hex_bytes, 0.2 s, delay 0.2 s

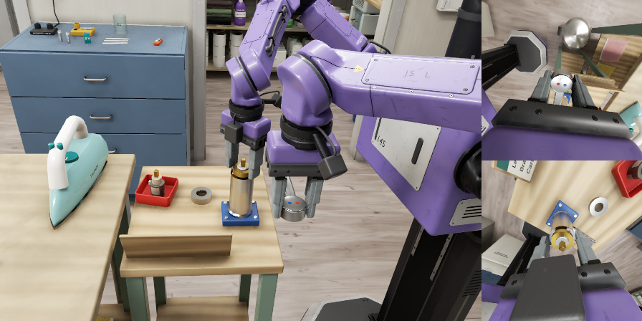R 30 482 728, 0 100 0, -75 0 66, 53. L 101 394 488, 0 100 0, -100 0 -8, 41. Base. Camera 623, 3 54 84, 100 -5 0

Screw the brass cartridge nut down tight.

8038037FD7FD7FB24970D800800800800800800ACA800800800
